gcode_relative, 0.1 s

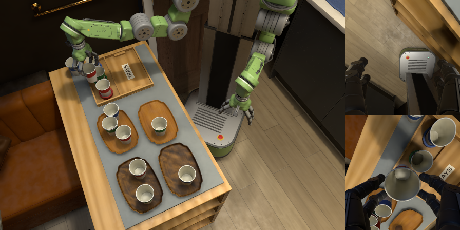R 441 -555 995, 1 -1 -100, -99 11 -1, 63, tips 18 -40 147, 18 40 147, -18 39 146, -18 -40 147. L 337 193 896, 0 0 -100, 0 -100 0, 126, tips 18 74 147, 18 -74 147, -18 -74 147, -18 74 147. Base. Camera 1089 238 2048, -46 -24 -85, -42 91 -2

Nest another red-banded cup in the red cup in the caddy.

T1 G91 G1 X-0.6 Y14.0 Z-3.3 A0.0 B0.0 C0.0 S59.8
